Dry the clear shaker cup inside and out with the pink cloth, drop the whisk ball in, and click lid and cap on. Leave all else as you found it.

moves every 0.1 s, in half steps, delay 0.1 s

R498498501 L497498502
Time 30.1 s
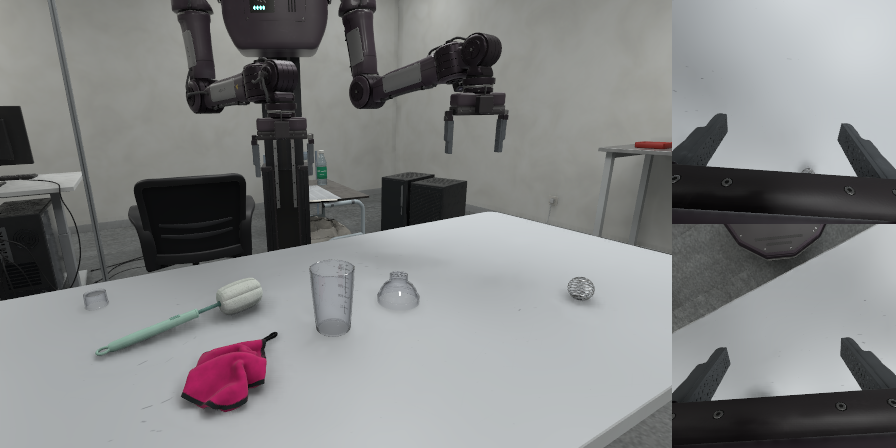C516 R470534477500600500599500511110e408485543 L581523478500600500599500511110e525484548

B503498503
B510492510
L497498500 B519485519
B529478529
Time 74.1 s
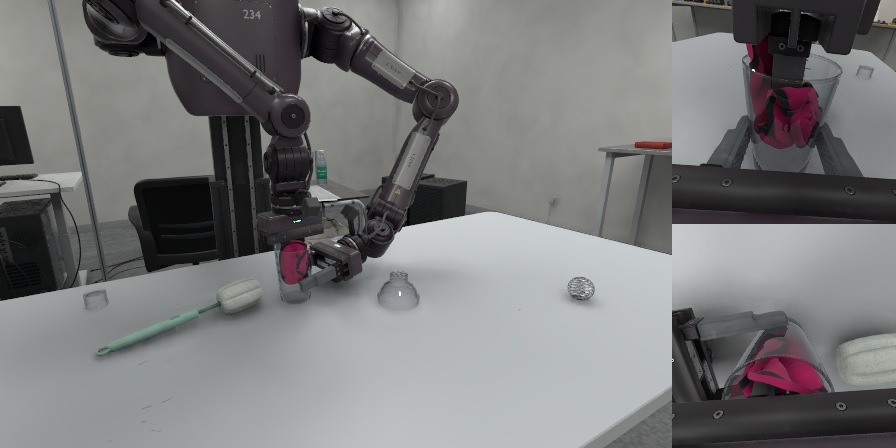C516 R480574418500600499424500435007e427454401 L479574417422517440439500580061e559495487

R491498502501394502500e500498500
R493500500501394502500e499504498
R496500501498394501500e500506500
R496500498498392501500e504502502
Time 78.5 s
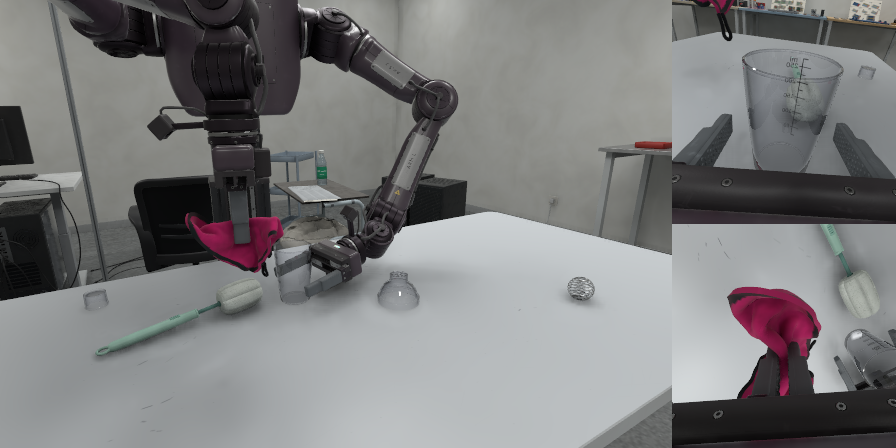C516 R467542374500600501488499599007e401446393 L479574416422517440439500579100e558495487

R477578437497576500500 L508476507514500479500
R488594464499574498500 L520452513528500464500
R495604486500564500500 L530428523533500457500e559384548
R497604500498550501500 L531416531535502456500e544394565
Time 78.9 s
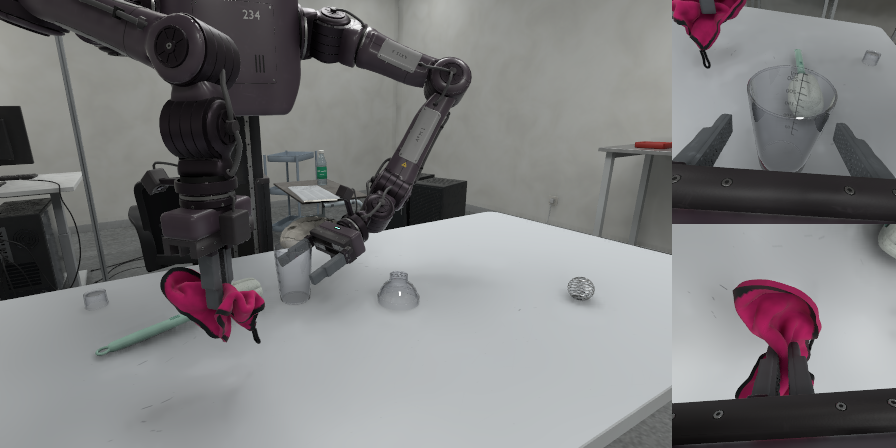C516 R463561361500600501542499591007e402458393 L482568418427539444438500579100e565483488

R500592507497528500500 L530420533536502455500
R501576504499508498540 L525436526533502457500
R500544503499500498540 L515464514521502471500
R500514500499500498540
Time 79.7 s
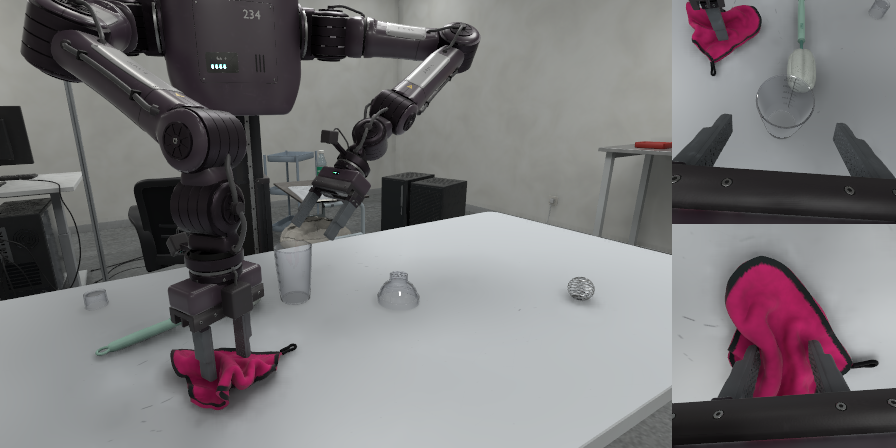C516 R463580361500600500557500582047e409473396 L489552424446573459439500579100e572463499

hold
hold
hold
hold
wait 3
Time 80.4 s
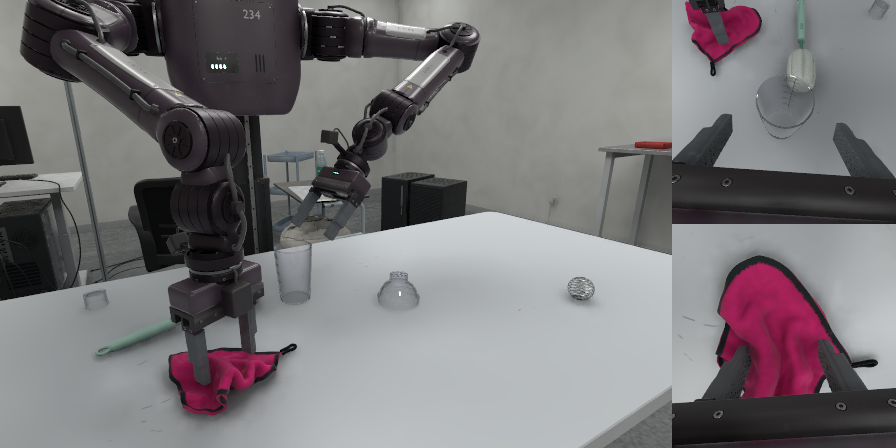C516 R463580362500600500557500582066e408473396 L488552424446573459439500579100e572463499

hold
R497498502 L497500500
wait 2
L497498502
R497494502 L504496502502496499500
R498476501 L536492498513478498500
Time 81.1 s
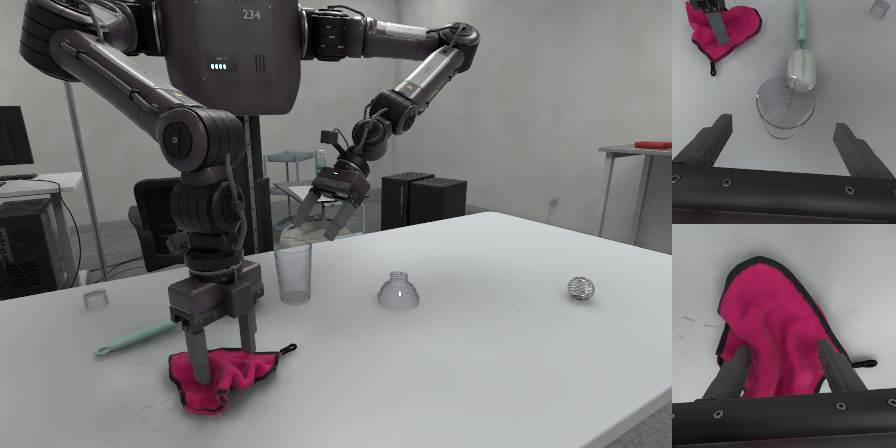C516 R463580362500600500557500582066e408473396 L488552424446573459439500579100e572463499

R498452501 L572490496528460497500
R498430504e488458487 L604498494532450496500
R493422508 L624510491532448496500
R470450520501496502500 L630518489529446495500
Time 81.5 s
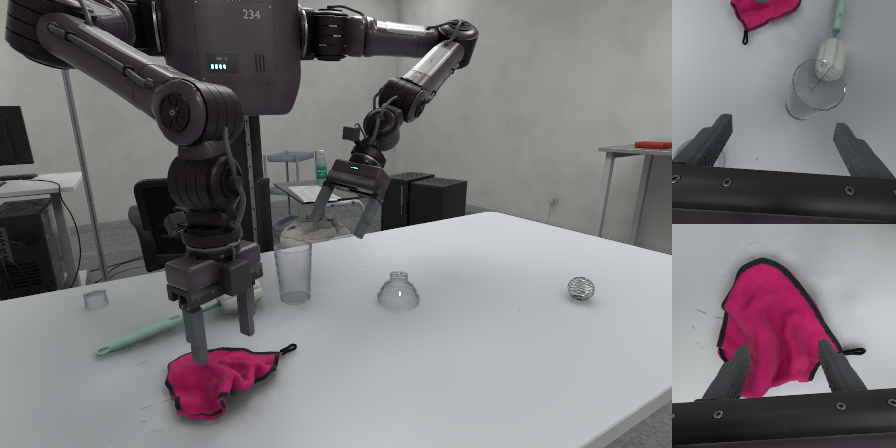C516 R463571362500600500557500582066e405467394 L503551423458581459421489560100e573460505

R445488537501494502500 L631522491526444495466
R420506550500494500500 L628522490522444493500e501490494
R406510561500494500500 L628522490521444491500
R402510567500494500500 L628520490518442491500
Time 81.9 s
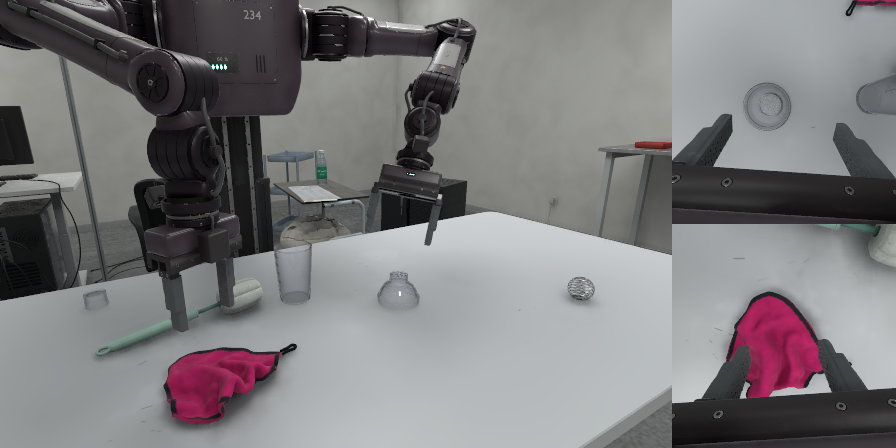C516 R453565369500600500554501584066e391463392 L532556420477590463403483520100e573458508

R404510565502494499496e408492515 L631522494516442491500
R404508565502494499500e413492521 L632522492511440492500
R407508566501494502500 L631520491508440491500
R404510565501494502500 L630520492506440488500
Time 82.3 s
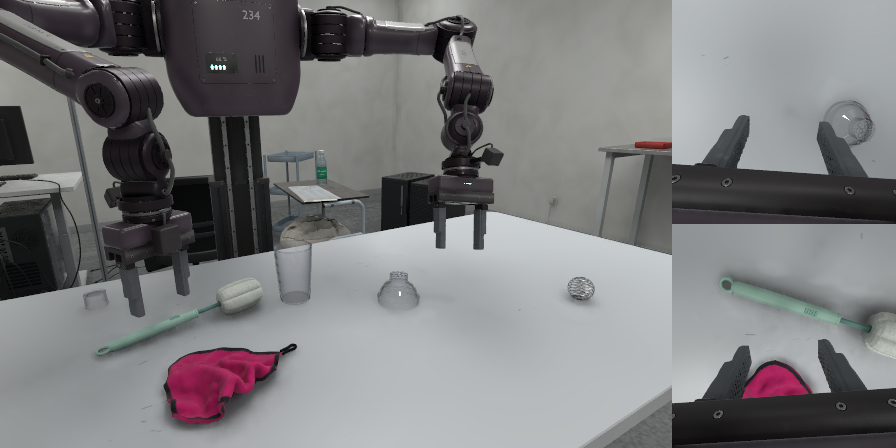C516 R432567383500600500550500586062e369461396 L561561418498595468404489474066e573458505

R406510564500494500500 L628520493505442486500
R402510567500494500500 L630518492502442486500
R404510565500492500500 L627518492498444487500e494512449
R404510565500492500500 L611516494497462490500e492512450
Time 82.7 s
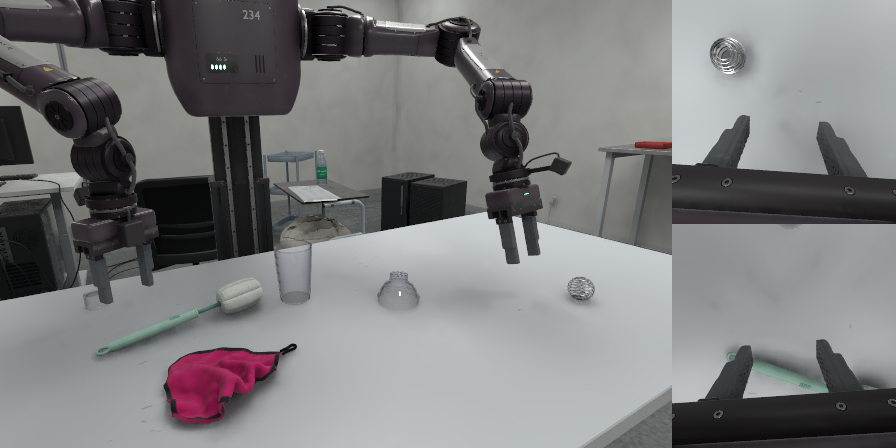C516 R412569397500600499546501589062e349461406 L590566416519595476425498434066e572460497

R407508563502494499500 L589512495499484496500
R418506557 L550506497
R434506545
R462504526
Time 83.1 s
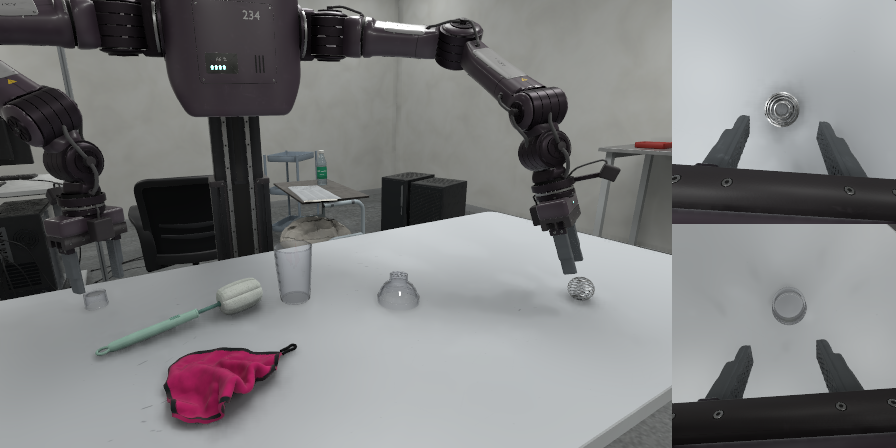C516 R392571411500600500542500591062e331460423 L610569415526594479438500422066e571463490

R486502508 L498498501500500497500
hold
hold
hold
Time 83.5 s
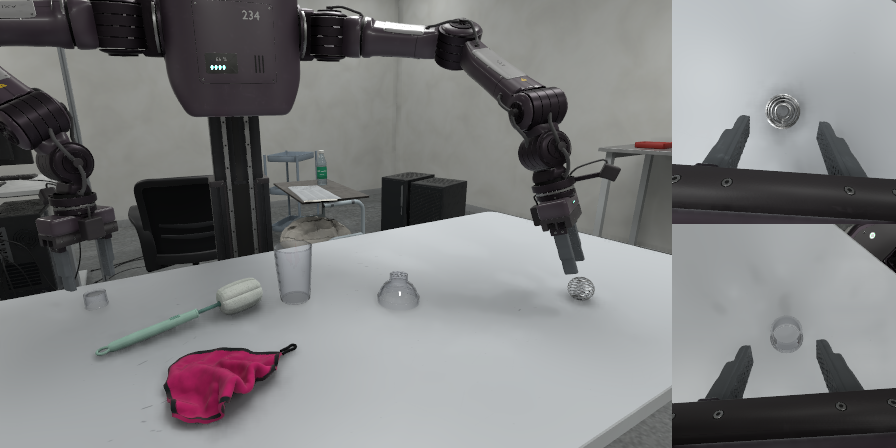C516 R387572414500600500542500591062e327459429 L610569415527594479438500422066e571463489

hold
hold
hold
hold
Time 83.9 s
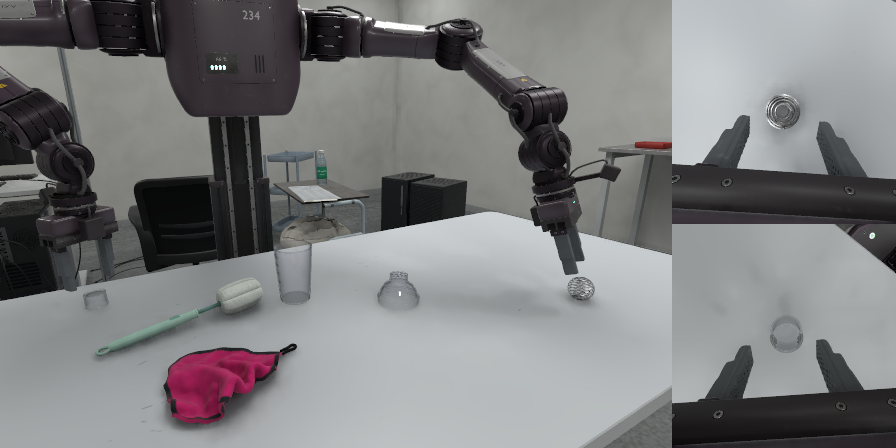C516 R387572414500600500542500591062e327459429 L610569415527594479438500422066e571463489

R500520503 L503510500
R496540505498498501500 L506524498
R496546508 L509538496
R498542507500500500500 L510544493
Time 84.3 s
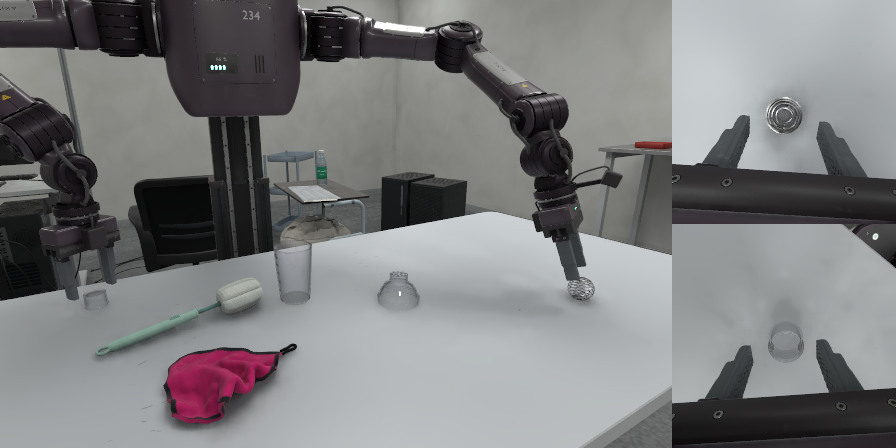C516 R387577415500600500542500591062e329461427 L611573414527594479438500422066e571464488

R498526504 L511540494
L508528497
L503514500
hold
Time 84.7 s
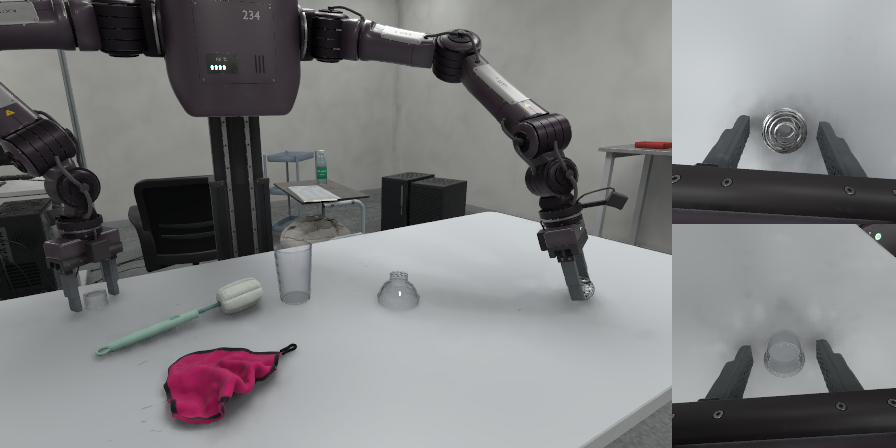C516 R387582415500600500542500591062e331463424 L613581413527594479438500422066e568470482

hold
R498500501500500500460 L500496500500500500472
R498500501500500500460
R498500501500500500460 L498498501
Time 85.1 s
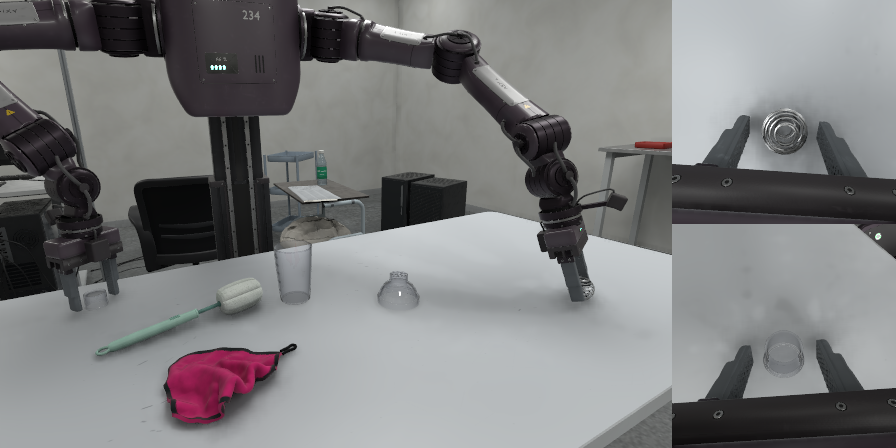C516 R387582415500600500542500591062e331463424 L613581412527594479437500422066e568470481

hold
R498498501500500500460
R498498501500500500460
R500500500499500498490
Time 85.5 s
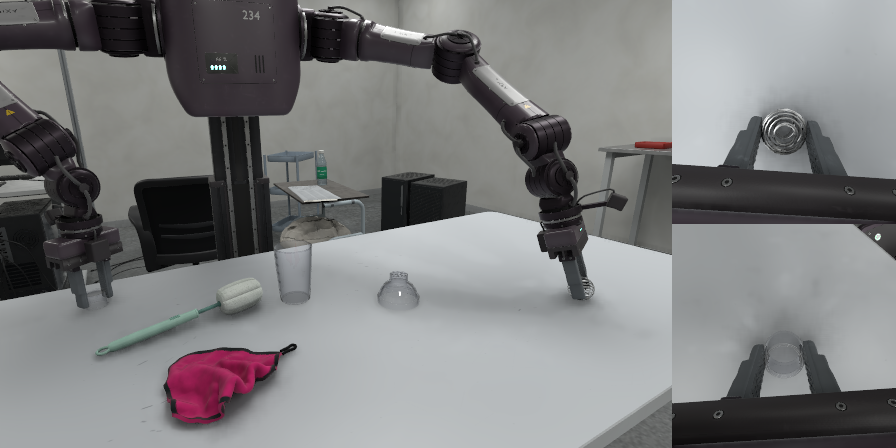C516 R387582415499600500542500591036e331463424 L613581413527594479437500422042e568470481

R500500500500500500490
R500500503500500500490 L498498501500500500495
hold
hold
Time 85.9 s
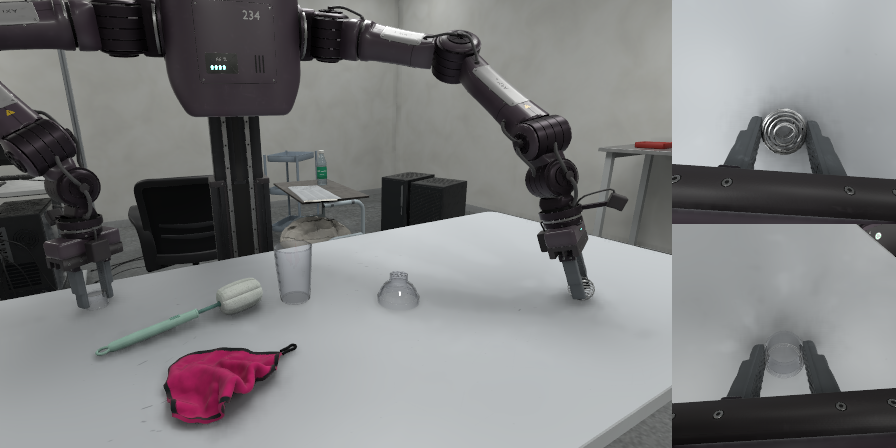C516 R387582415500600500542500591036e331463424 L613581412527594479438500422042e568470481

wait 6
R500500500
L500498500
hold
hold
R498470501 L487464502
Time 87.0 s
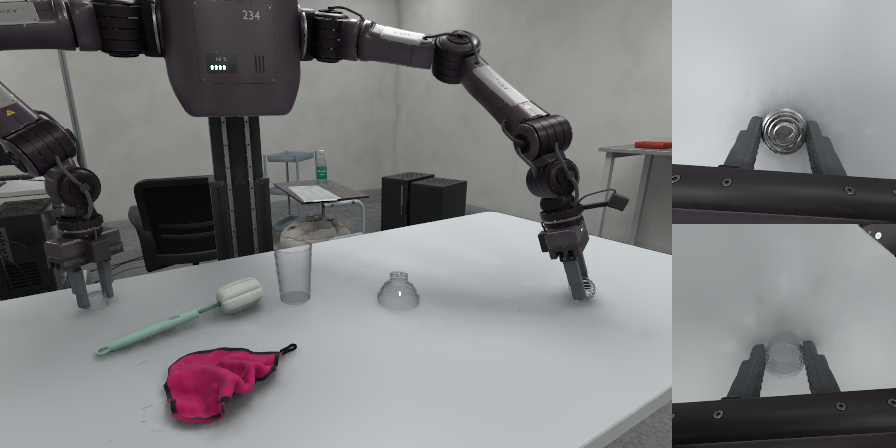C516 R387582415500600500542500591036e331463424 L614581412527594479438500422042e568470481

R498436501 L472430503
R497412502 L441424505
R496402505 L406440506
R497408502 L385456504502500503500e507474522
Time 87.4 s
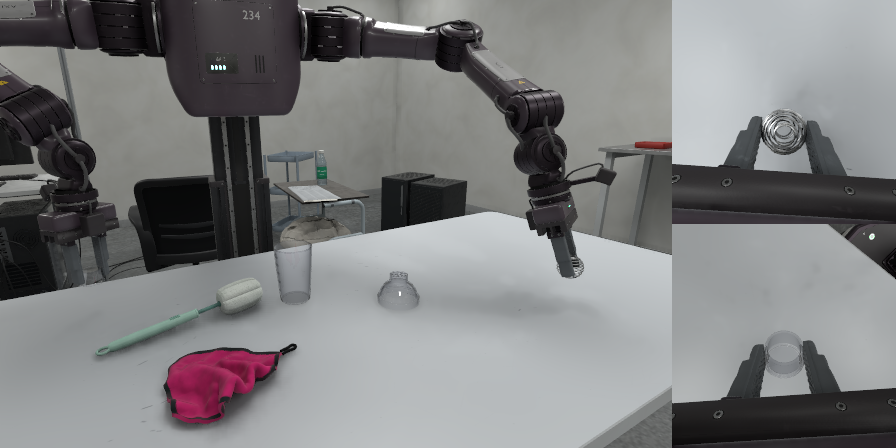C516 R387567415500600499542500591036e326459430 L604568413527594479437500422042e571464488

R497426500 L378470505505500506500
R499460498 L377480503506500508500
R498488501 L375482504506500508500
R498498501 L374478506506500508500
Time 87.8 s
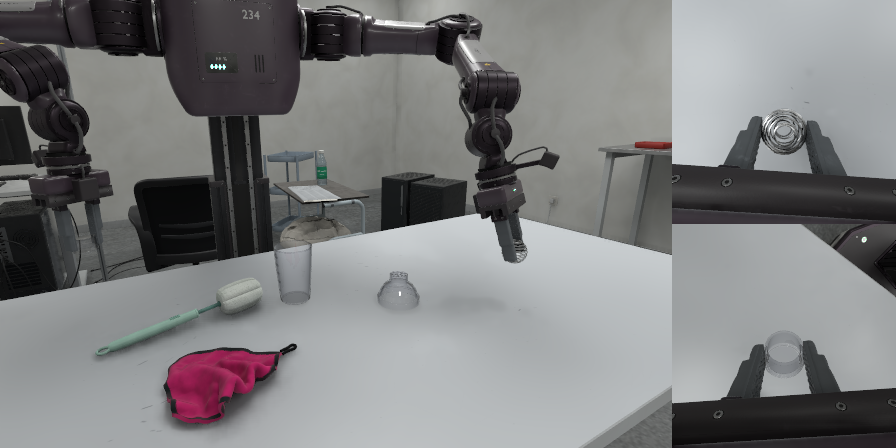C516 R387555415500600500542500591036e323456437 L578562414523595481437500422042e572460492

L375476507507500510500e493496465
L375478507507500510500e489494453
L376478506509500508500
L376478506509500508500
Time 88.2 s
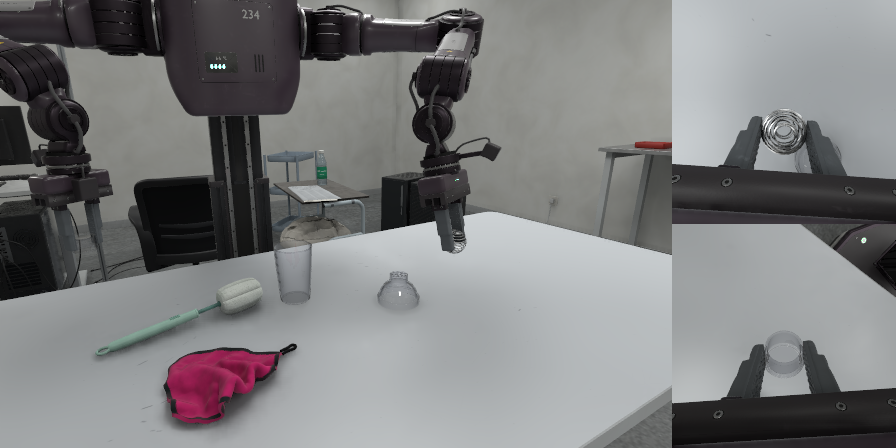C516 R387554415500600500542500591036e323456437 L550557415517598486437500422042e571459486

L376480506507500510500
L376480509507500510500e472494431
L375478507506500508500e461472416
L376480506506500508500e453464412
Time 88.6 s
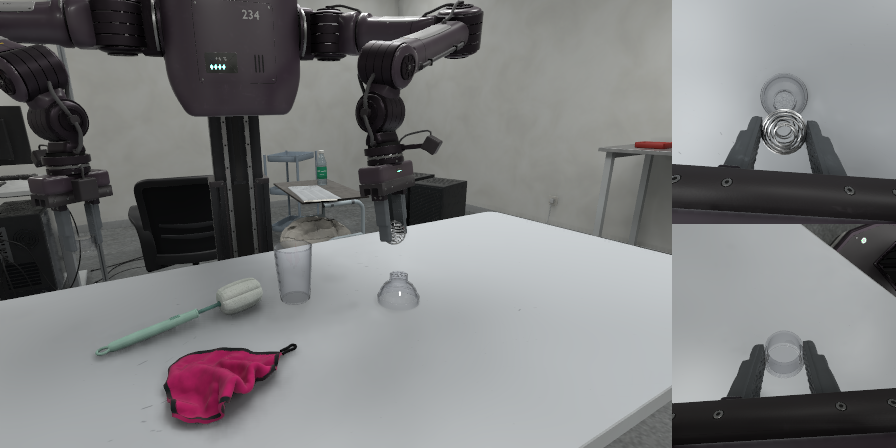C516 R387555415500600500542500591036e323457437 L523553416511599491437500422042e566459472

L376484506507500510500e442466414
L378492508507500510500e436484418
L379496506506500508500e436502428
L390498508506500508500e436502438
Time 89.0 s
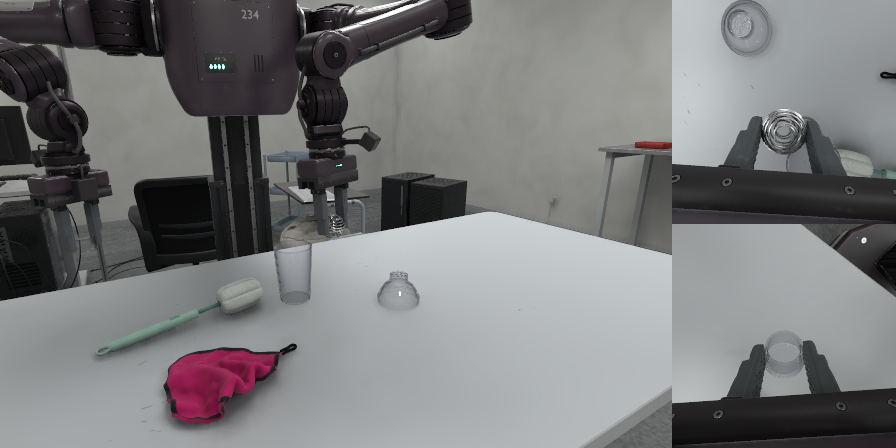C516 R387555415500600500542500591036e323456437 L496550417505600496437500422042e554452454

L412498507504500509500e441488452
L449498506503500508500
hold
hold
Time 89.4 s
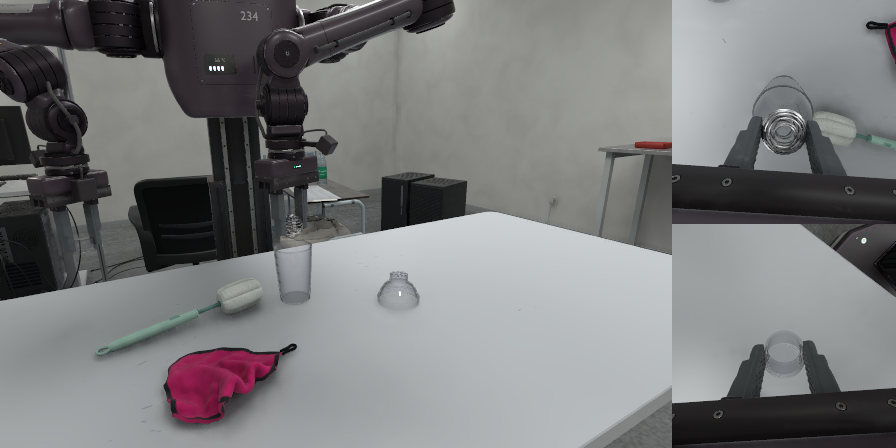C516 R387555415500600500542500591036e323457437 L480550418500600500437500422042e542451444

hold
hold
hold
L498512501
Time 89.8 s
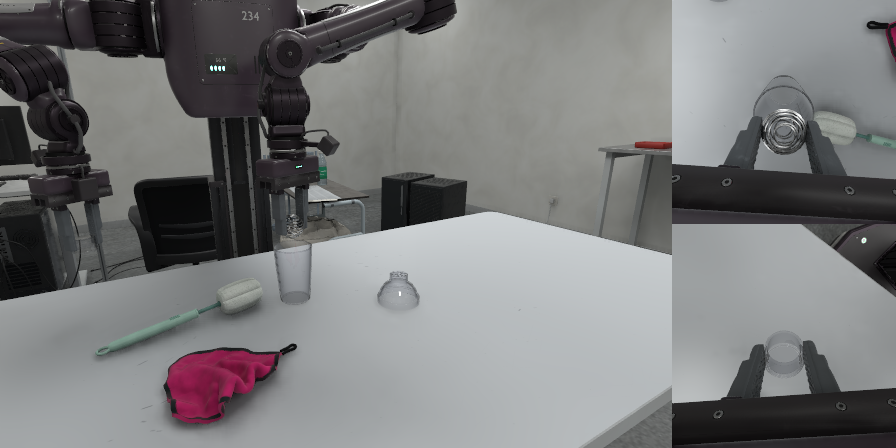C516 R387555415500600500542500591036e323457437 L480550418500600500438500422042e543451444

L500524503
L502530503
L504528502500500500516
L501516502
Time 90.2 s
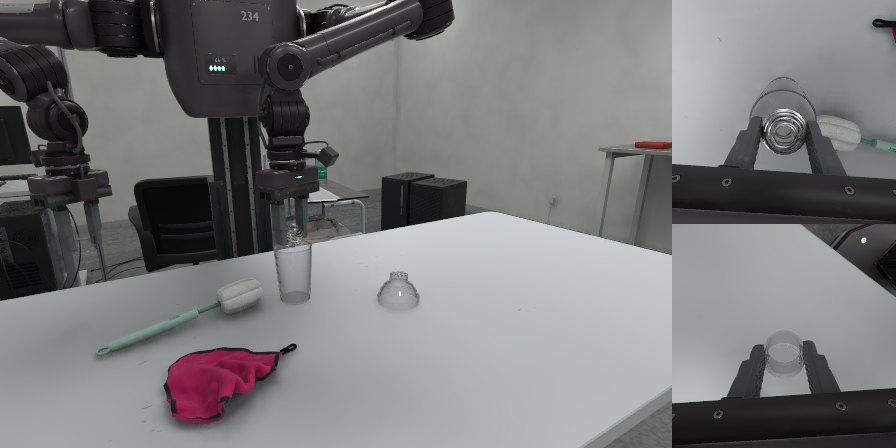C516 R387555415500600500542500591036e323457437 L480555418500600500437500422042e542454443

hold
hold
hold
hold
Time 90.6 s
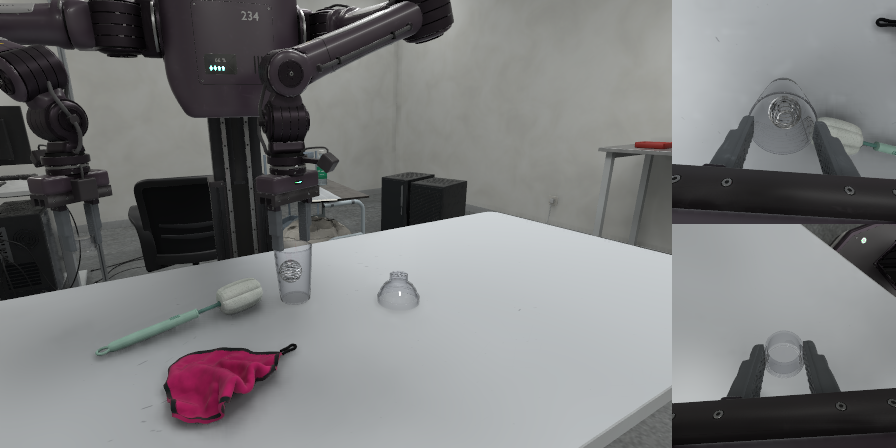C516 R387555415500600500542500591036e323457437 L480557418500600500438500422058e542455443

hold
hold
hold
hold
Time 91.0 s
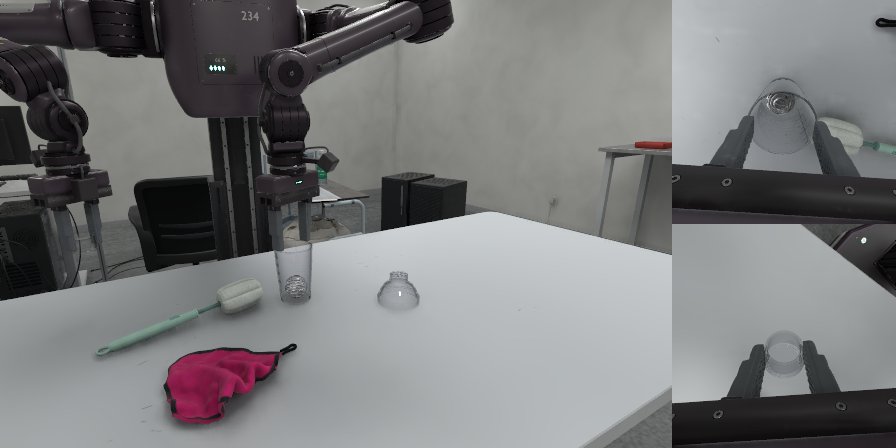C516 R387555415500600500542500591036e323457437 L480557418500600500438500422058e542455443

L502500503
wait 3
L501480504
L506466505
L532474499
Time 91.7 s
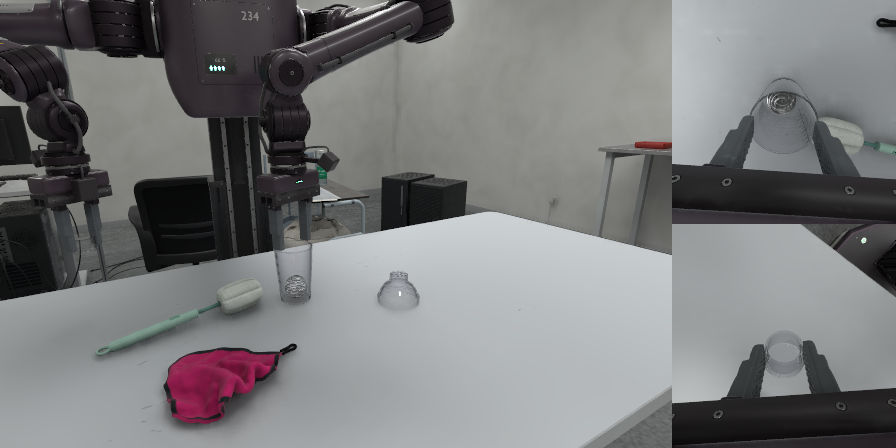C516 R387555415500600500542500591036e323457437 L480555418500600500437500422058e542455443

L562490496500500500497
L588500493
L602504493e552486551
L607514492
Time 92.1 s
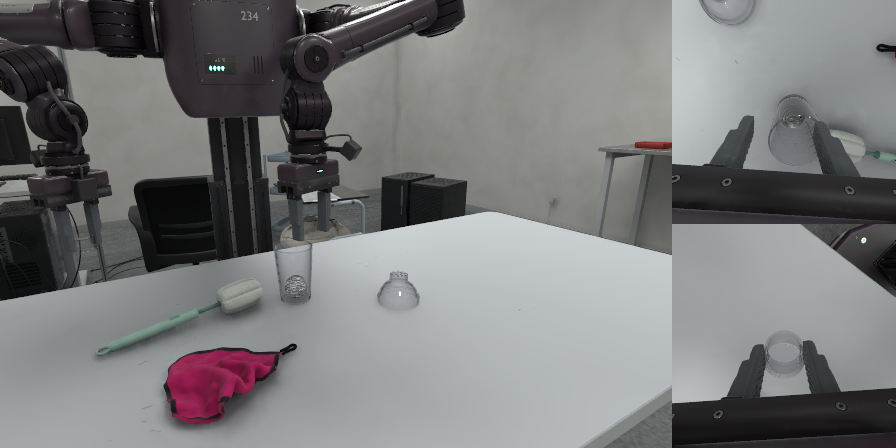C516 R387555415500600500542500591036e323457437 L492552417500600500437500422058e550452450

L604524491
L598536493
L594542494
L581542494
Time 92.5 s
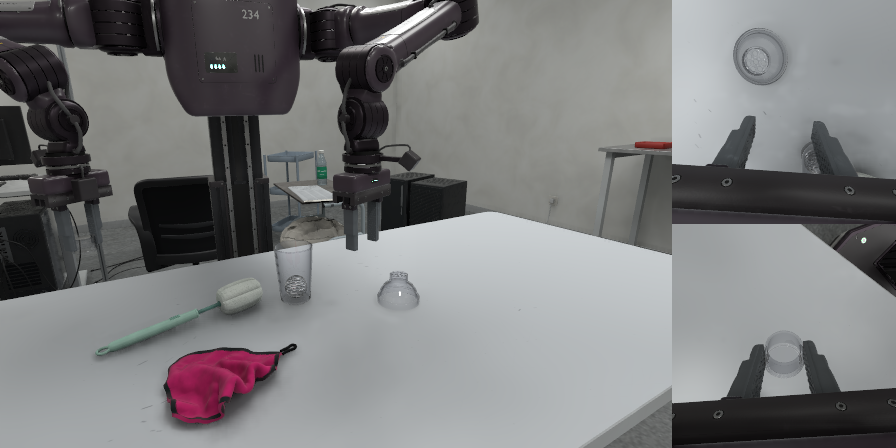C516 R387555415500600500542500591036e323456437 L515557414500600500437500422055e560452461

L564534494
L536520498
L511506502
hold
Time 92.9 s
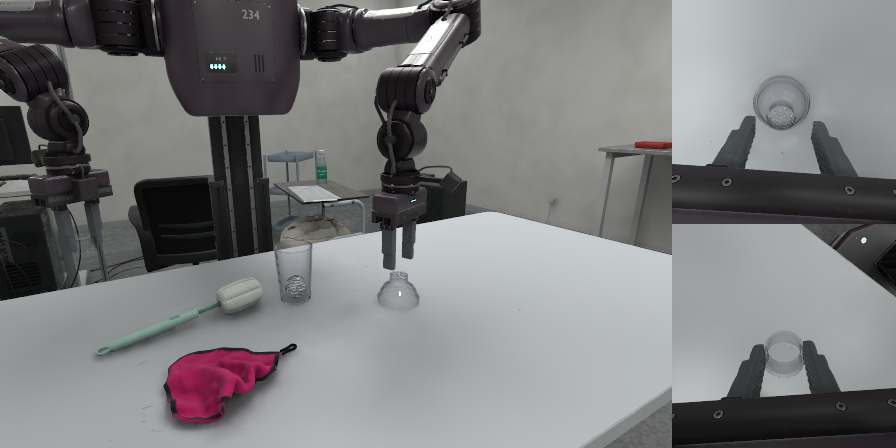C516 R387555415500600500542500591036e323456437 L529565413500600500437500422055e562455465

hold
hold
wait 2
L498498501
hold
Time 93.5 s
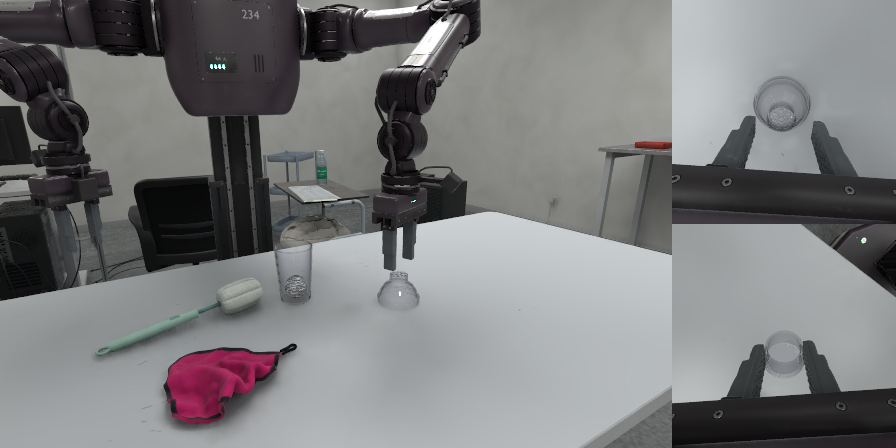C516 R387555415500600500542500591036e323456437 L529565413500600500437500422055e562455465

hold
hold
L501516504e494502489
L502534506
L502540506
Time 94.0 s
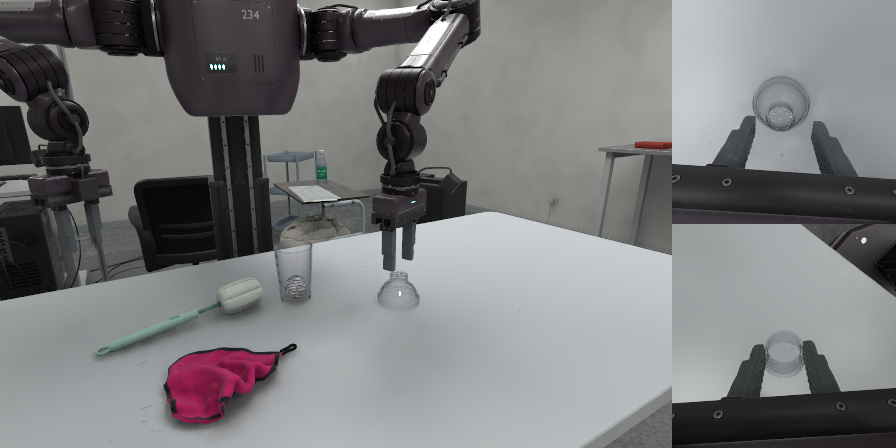C516 R387555415500600500542500591036e323457437 L529566413500600500437500422055e562455465

L500536507
L500522507
hold
L500500503
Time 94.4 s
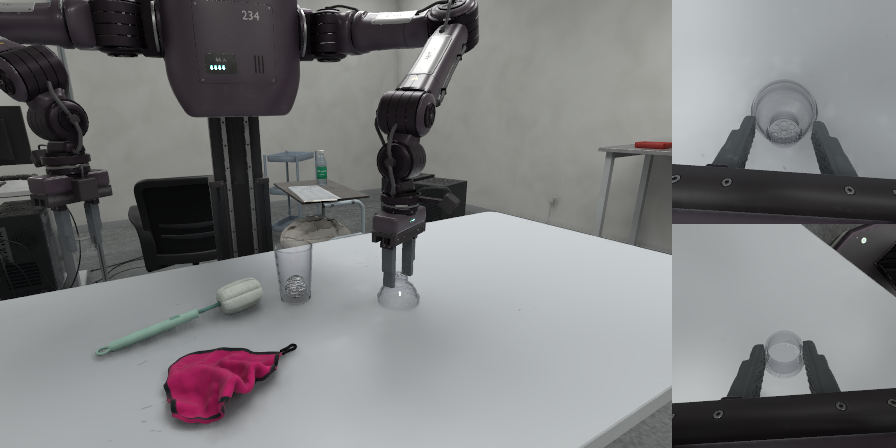C516 R387555415500600500542500591036e323457437 L529574414500600500437500422055e561459463

L500500503500500500460
L501500502500500500460
L501498502500500500460
hold
L500498503500500500460
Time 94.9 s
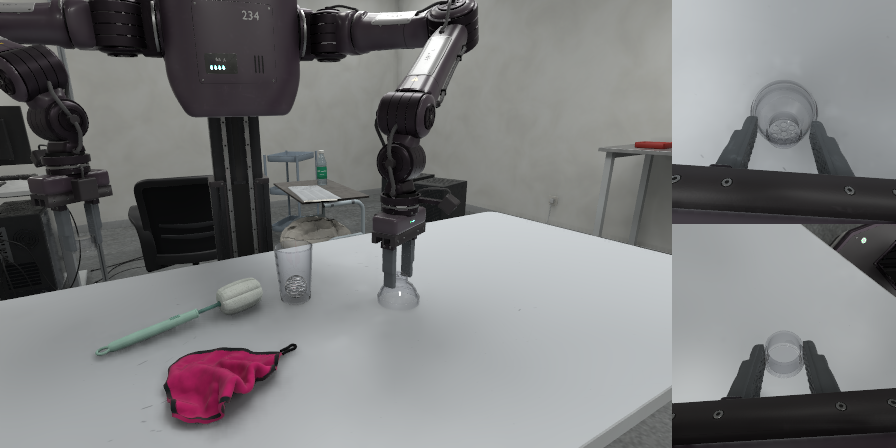C516 R387555415500600500542500591036e323457437 L529574414500600500437500422044e561459463

L500500503500500500467
hold
hold
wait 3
L496466505
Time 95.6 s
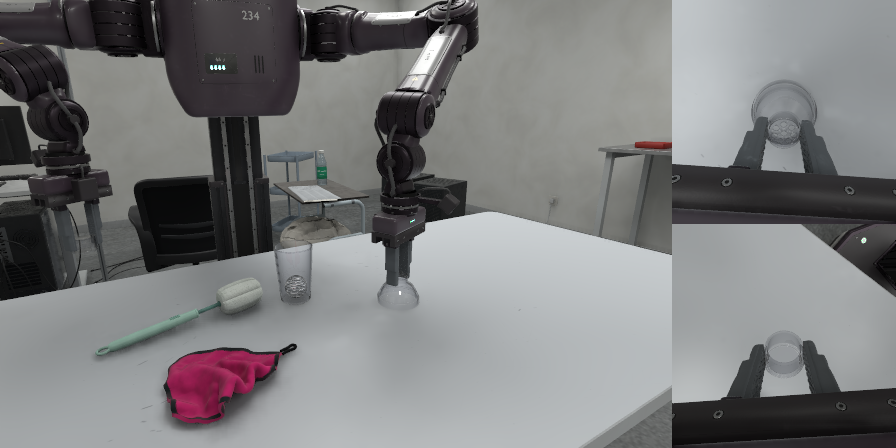C516 R387555415500600500542500591036e323457437 L529574414500600500437500422031e561459463

L487430510
L467412520
L447410536
L431418545e500464503
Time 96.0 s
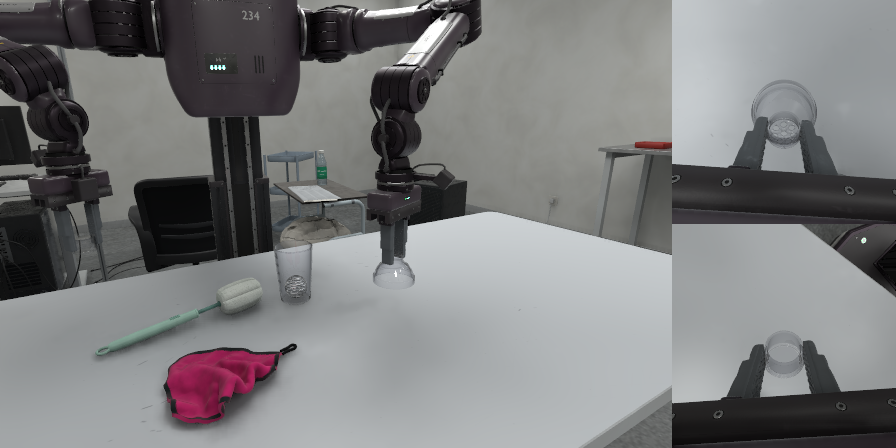C516 R387555415500600500542500591036e323457437 L525562416500600500437500422031e563453467

L422430549500500500500e490468490
L414444553e483476478
L412456557
L419468552
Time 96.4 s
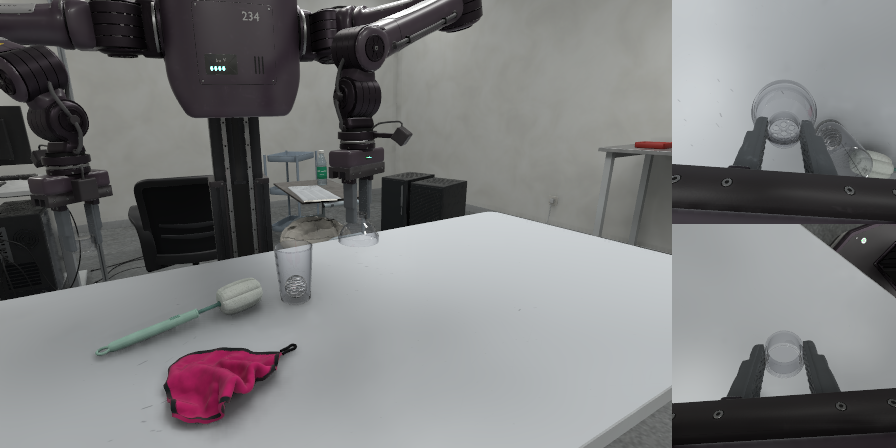C516 R387555415500600500542500591036e323457437 L508546427500600499437500422031e562446466

L431482545
L461492527
hold
hold
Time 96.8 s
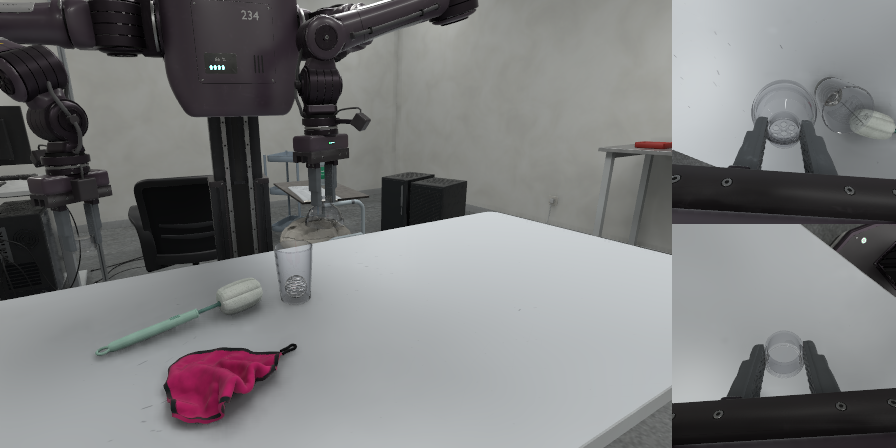C516 R387555415500600500542500591036e323457437 L494542435500600500437500422031e558445459

hold
hold
hold
L480506477487500510500
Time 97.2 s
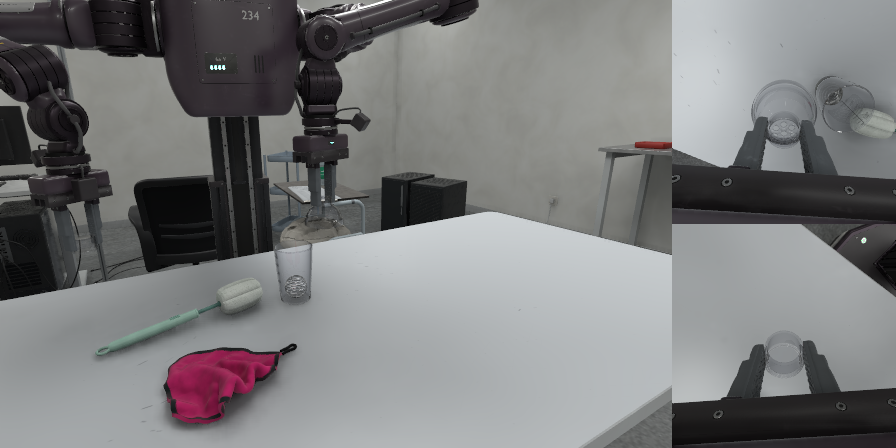C516 R387555415500600500542500591036e323457437 L494542435500600500437500422031e558445460

L461514452475500519500
L455518444470500523500
L457516447471500522500
L471512462481500515500
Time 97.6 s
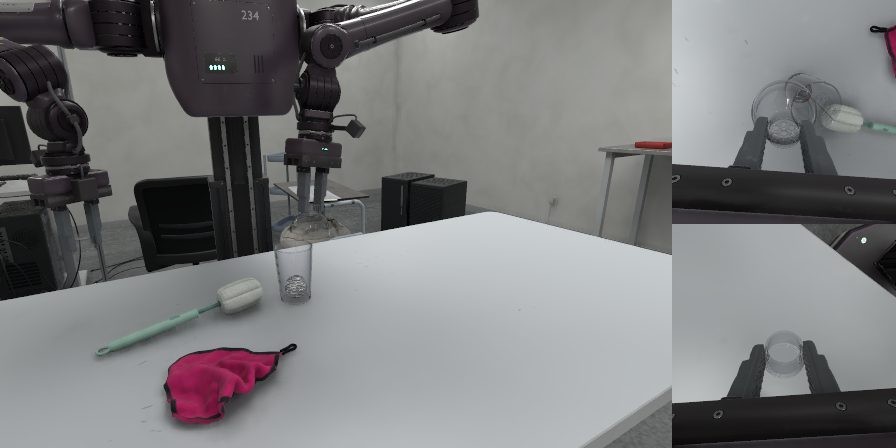C516 R387555415500600500542500591036e323457437 L487544427489598486438482423031e560450461

L483506478e495506494
L488504487e489498483
L490502490502500499500
L491504492513500490500
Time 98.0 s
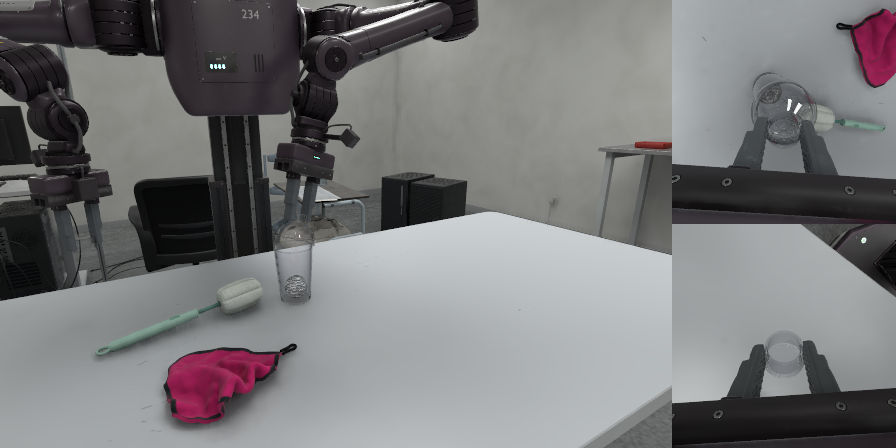C516 R387554415500600500542500591036e323456437 L482546420483596478440472425032e559452460

L493504490524500482500
L492504489527500477500
L491506492526500478500
L497506500518500487500
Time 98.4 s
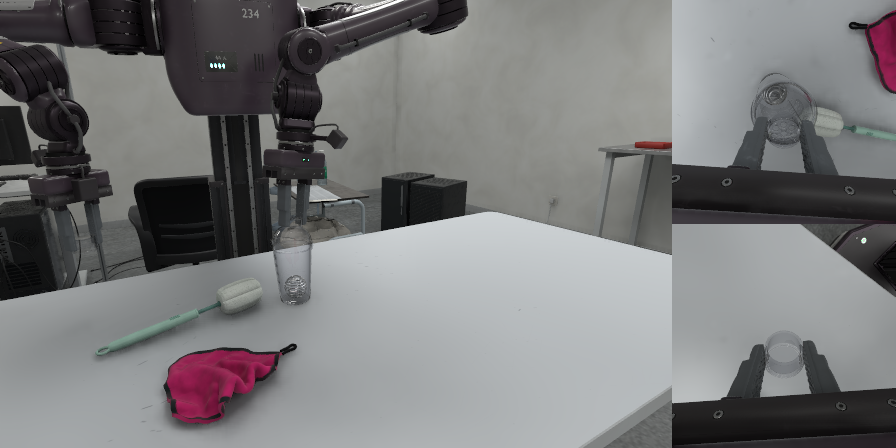C516 R387555415500600500542500591036e323456437 L481548418494600492438490423032e548450448

L502504506
L506502508
hold
hold
